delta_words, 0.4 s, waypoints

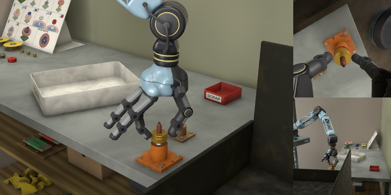R 29 514 981, -8 100 -3, -95 -8 -30, 44, tips 0 -35 176, 30 124 157, 0 33 178, -30 124 157. Camera 603, 0 40 92, 100 1 0

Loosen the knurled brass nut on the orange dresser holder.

R near 1 ccw 5 close 20t500504500i500499501m500498500r500500500
